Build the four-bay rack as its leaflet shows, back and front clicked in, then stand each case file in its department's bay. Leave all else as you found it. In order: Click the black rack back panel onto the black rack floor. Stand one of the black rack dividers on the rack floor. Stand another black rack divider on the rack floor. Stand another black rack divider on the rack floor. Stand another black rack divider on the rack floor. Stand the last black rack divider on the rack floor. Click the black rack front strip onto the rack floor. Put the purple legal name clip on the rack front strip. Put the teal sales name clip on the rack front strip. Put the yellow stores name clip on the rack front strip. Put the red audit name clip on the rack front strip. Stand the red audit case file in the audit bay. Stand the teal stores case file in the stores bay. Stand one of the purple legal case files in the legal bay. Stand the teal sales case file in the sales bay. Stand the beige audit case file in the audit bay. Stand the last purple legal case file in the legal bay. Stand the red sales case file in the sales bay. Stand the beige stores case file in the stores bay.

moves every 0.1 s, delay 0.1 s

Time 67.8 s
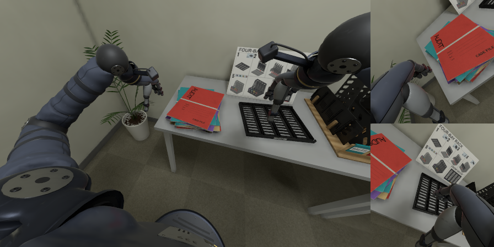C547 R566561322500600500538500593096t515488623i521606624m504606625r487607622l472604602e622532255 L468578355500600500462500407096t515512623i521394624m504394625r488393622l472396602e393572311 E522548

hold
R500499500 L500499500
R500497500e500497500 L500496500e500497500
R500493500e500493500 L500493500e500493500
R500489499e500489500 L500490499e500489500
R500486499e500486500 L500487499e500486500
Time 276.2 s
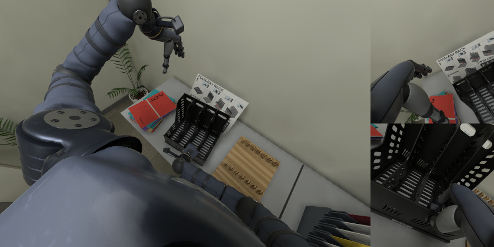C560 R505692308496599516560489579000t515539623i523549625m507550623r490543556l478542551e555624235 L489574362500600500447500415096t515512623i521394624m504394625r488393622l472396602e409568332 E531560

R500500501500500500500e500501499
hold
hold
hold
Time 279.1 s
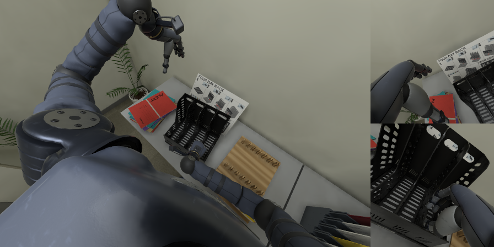C560 R516675306495599516555489583023t515528625i524566626m506566625r490540566l478539559e569623232 L490574362500600500447500415096t515512623i521394624m504394625r488393622l472396602e409568331 E531560

R560490490500489500500e563478478
R558490490500489500500e559473477
R557490490500489500500e555468476
R558490491500489500500e551464474
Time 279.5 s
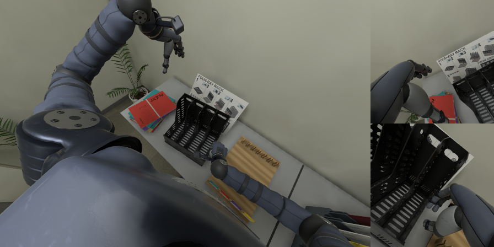C560 R542670302493599515540489591023t515528625i524566626m506567625r490540566l478539559e595614223 L489574362500600500447500415096t515512623i521394624m504394625r488393622l472396602e409568331 E531560

R557490491500489500500e545462474
R553491492500490501500e537463476
R542493493500493501500e526469481
R529494495500495500500
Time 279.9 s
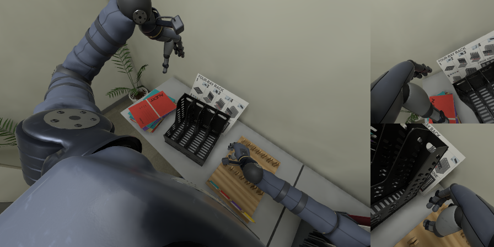C560 R565666298490599513525489596023t515528625i524566626m506567625r490540566l478539559e615598212 L489574362500600500447500415096t515512623i521394624m504394625r488393622l472396602e409568331 E531560

R514497498
hold
hold
hold
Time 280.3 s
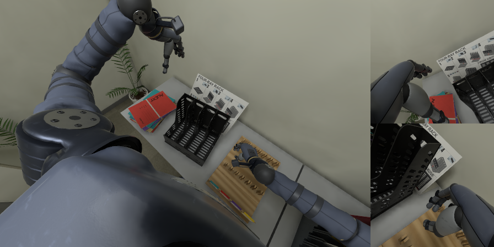C560 R571665297490599513522489597023t515528625i524566626m506567625r490540566l478539559e620592208 L490574362500600500447500415096t515512623i521394624m504394625r488393622l472396602e409568331 E531560

hold
R500500499
R500501499
hold
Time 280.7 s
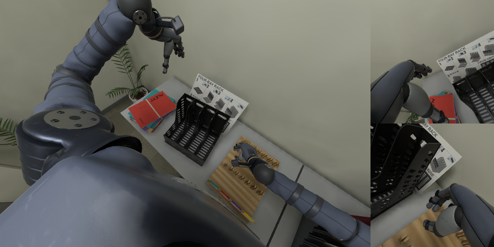C560 R571665297490599513522489597023t515528625i524566626m506567625r490540566l478539559e619592208 L489574362500600500447500415096t515512623i521394624m504394625r488393622l472396602e409568331 E531560

hold
hold
hold
R500503500 L500503500
R500509500e500508500 L500509500e500509500
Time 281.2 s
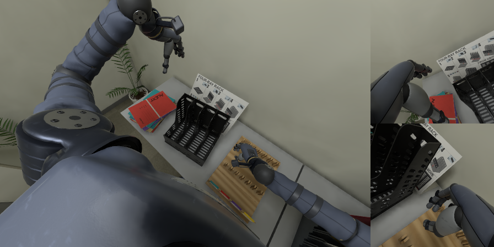C560 R571666297490599513522489597023t515528625i524566626m506567625r490540566l478539559e619592208 L489574362500600500447500415096t515512623i521394624m504394625r488393622l472396602e409568331 E531560

R500516499e501516500 L500517500e500517500
R500523500e500522500 L500523500e499522500
R501525501e499524500 L500525500e498522499
R500525500e499523499 L500525500e499523499
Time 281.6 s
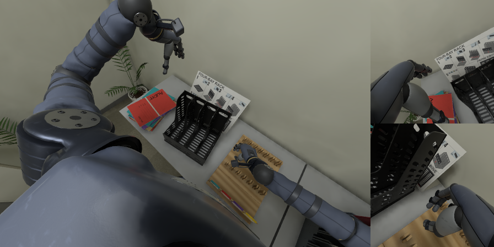C560 R571667297490599513522489597023t515528625i524566626m506567625r490540566l478539559e619591208 L489575362500600500447500415096t515512623i521394624m504394625r488393622l472396602e408567331 E531560

R500522499e500521499 L500522500e500522500
R500519499e500520500 L500519499e501520501
R500518500e501520500 L500518499e501520501
R500515500e502518500 L500515500e503520503
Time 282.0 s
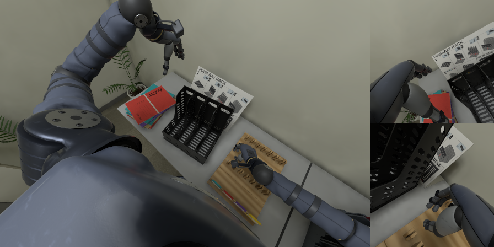C560 R571667296490599513522489597023t515528625i524566626m506567625r490540566l478539559e619592208 L489575362500600500448500415096t515512623i521394624m504394625r488393622l472396602e408567330 E531560

R500508500e502511500 L500508500e503512502
Re501503500
hold
hold
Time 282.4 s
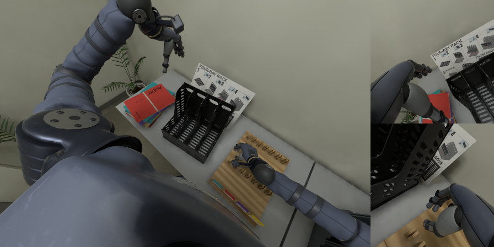C560 R571665296490599513522489597023t515528625i524566626m506567625r490540566l478539559e620592208 L489574362500600500447500415096t515512623i521394624m504394625r488393622l472396602e409568331 E531560

L500500500
hold
B500500495
B500500486
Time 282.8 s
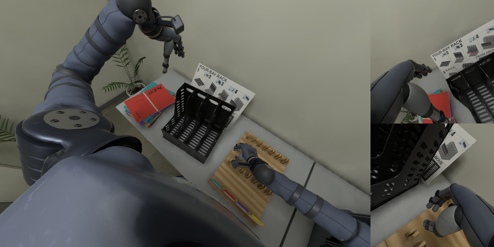C560 R571665296490599513522489597023t515528625i524566626m506567625r490540566l478539559e620592208 L489574362500600500448500415096t515512623i521394624m504394625r488393622l472396602e409568331 E531560

B500500474
R501500499 L502500499 B500500463
B500500453
B500500444
